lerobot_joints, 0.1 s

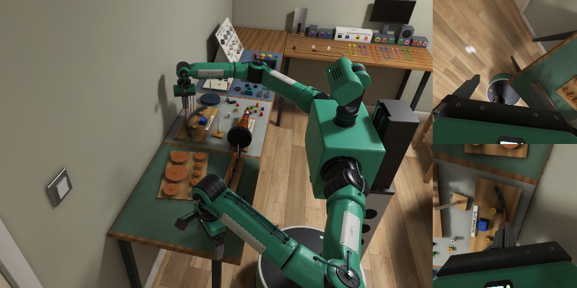R joints 96 44 -94 57 -86 92 -93, 739 -453 174, 0 0 -100, 96 27 0, 3. L joints 120 74 -101 106 103 -105 66, 499 456 284, 0 0 -100, 55 -84 0, 110. Torso joints 574. Base. Camera 424 1045 1116, 8 -78 -62, -99 -10 1
{"right_j1.pos": 96.4, "right_j2.pos": 44.3, "right_j3.pos": -94.3, "right_j4.pos": 57.0, "right_j5.pos": -86.3, "right_j6.pos": 92.2, "right_j7.pos": -93.4, "right_grip.pos": 2, "left_j1.pos": 120.2, "left_j2.pos": 74.2, "left_j3.pos": -101.3, "left_j4.pos": 105.6, "left_j5.pos": 102.8, "left_j6.pos": -104.8, "left_j7.pos": 65.6, "left_grip.pos": 100, "t1.pos": 574.0, "forward.pos": 0.0, "left.pos": 0.0, "turn_left.pos": 0.0}

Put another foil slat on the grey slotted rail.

{"right_j1.pos": 96.1, "right_j2.pos": 44.3, "right_j3.pos": -94.3, "right_j4.pos": 56.7, "right_j5.pos": -86.4, "right_j6.pos": 91.9, "right_j7.pos": -93.6, "right_grip.pos": 0, "left_j1.pos": 120.2, "left_j2.pos": 74.2, "left_j3.pos": -101.3, "left_j4.pos": 105.6, "left_j5.pos": 102.8, "left_j6.pos": -104.8, "left_j7.pos": 65.6, "left_grip.pos": 100, "t1.pos": 574.0, "forward.pos": 0.0, "left.pos": 0.0, "turn_left.pos": 0.0}
